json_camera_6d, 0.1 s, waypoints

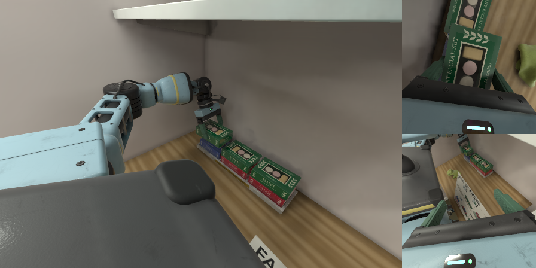R 256 180 -124, -21 -1 98, 96 -16 21, 110. L 60 -9 711, 30 91 29, -71 41 -56, 96. Base. Head 59 37. Camera 560, 0 -80 -60
{"right": {"position": [0.256, 0.180, -0.124], "rotation": [-0.160, -0.986, -0.041, 0.965, -0.165, 0.206], "gripper": 0.110}, "left": {"position": [0.060, -0.009, 0.711], "rotation": [0.633, 0.040, -0.773, -0.714, 0.415, -0.564], "gripper": 0.096}, "base": [0.000, 0.000, 0.000], "head": [1.037, 0.640]}

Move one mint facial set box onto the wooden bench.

{"right": {"position": [0.256, 0.181, -0.125], "rotation": [-0.156, -0.987, -0.043, 0.965, -0.162, 0.209], "gripper": 0.110}, "left": {"position": [0.029, 0.029, 0.661], "rotation": [0.743, -0.041, -0.668, -0.571, 0.484, -0.664], "gripper": 0.084}, "base": [0.000, 0.000, 0.000], "head": [1.036, 0.631]}
